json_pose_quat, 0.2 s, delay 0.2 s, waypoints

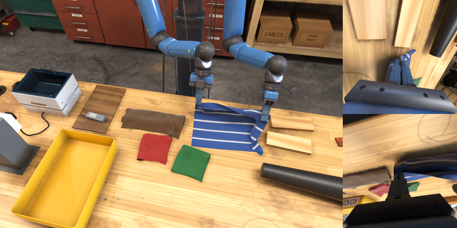R 452 104 981, 42 -4 -91, 10 100 0, 2. L 500 386 966, 54 -4 -84, 84 -8 54, 7. Camera 1181 131 1799, -61 -13 -78, -16 99 -4
{"right": {"position": [0.452, 0.104, 0.981], "rotation": [0.214, 0.048, 0.976, -0.011], "gripper": 0.002}, "left": {"position": [0.500, 0.386, 0.966], "rotation": [0.206, 0.709, 0.647, 0.191], "gripper": 0.007}}

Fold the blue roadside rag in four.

{"right": {"position": [0.413, 0.108, 0.940], "rotation": [0.184, 0.048, 0.982, -0.013], "gripper": 0.000}, "left": {"position": [0.466, 0.389, 0.932], "rotation": [0.228, 0.702, 0.642, 0.208], "gripper": 0.006}}
